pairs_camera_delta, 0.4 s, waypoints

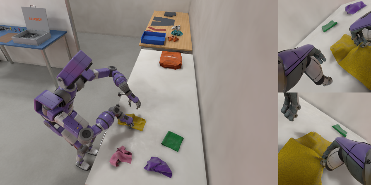R -83 282 1411, 5 71 71, 98 11 -18, 0, tips 17 41 122, 20 56 126, 3 55 124, -13 51 122. L -48 131 1498, -1 75 66, -91 -29 31, 56, tips 15 -11 124, 21 -82 125, 4 -82 125, -13 -83 121. Base. Camera 1956, 2 -75 -66

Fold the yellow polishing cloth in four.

R: position x=-1 y=-3 z=-4 rotation rx=+6.5 ry=-0.7 rz=-1.7 thumb thumb_x=+3 thumb_y=+29 thumb_z=-15 index index_x=-1 index_y=-23 index_z=-10 middle middle_x=+1 middle_y=-11 middle_z=-4 ring ring_x=+0 ring_y=-2 ring_z=+0 | L: position x=-3 y=+11 z=-11 rotation rx=-0.1 ry=-0.7 rz=-0.6 grip=+1 thumb thumb_x=+0 thumb_y=+0 thumb_z=+0 index index_x=+0 index_y=+0 index_z=+0 middle middle_x=+0 middle_y=+0 middle_z=+0 ring ring_x=+0 ring_y=+0 ring_z=+0 | base forward=+0 left=+0 turn_left=+0.0
